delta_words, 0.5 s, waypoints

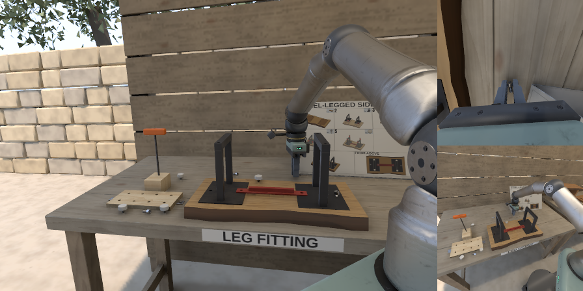R 266 331 955, 0 100 0, 5 0 100, 12. Camera 355, -1 22 98, 100 4 0

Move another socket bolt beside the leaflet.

R right 10 down 10 near 1 tipaway 0 close 12
